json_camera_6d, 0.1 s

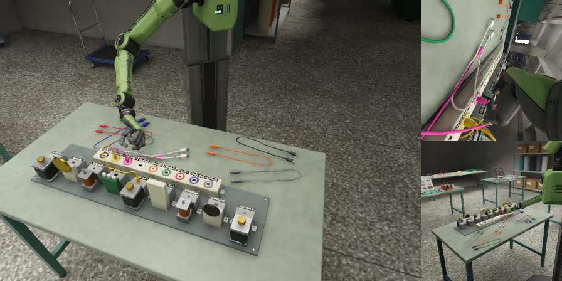R -333 35 1046, -31 89 -35, 94 24 -23, 11, tips 18 29 107, 17 66 108, 6 43 74, -10 40 66. Base. Camera 796, -1 -75 -66
{"arm": {"position": [-0.333, 0.035, 1.046], "rotation": [0.124, 0.398, 0.909, 0.943, 0.237, -0.232], "gripper": 0.011, "thumb": [0.018, 0.029, 0.107], "index": [0.017, 0.066, 0.108], "middle": [0.006, 0.043, 0.074], "ring": [-0.010, 0.040, 0.066]}, "base": [0.000, 0.000, 0.000]}

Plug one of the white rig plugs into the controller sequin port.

{"arm": {"position": [-0.345, 0.011, 1.054], "rotation": [0.084, 0.316, 0.945, 0.965, 0.210, -0.156], "gripper": 0.011, "thumb": [0.018, 0.028, 0.106], "index": [0.017, 0.066, 0.108], "middle": [0.006, 0.043, 0.074], "ring": [-0.010, 0.040, 0.066]}, "base": [0.000, 0.000, -0.001]}
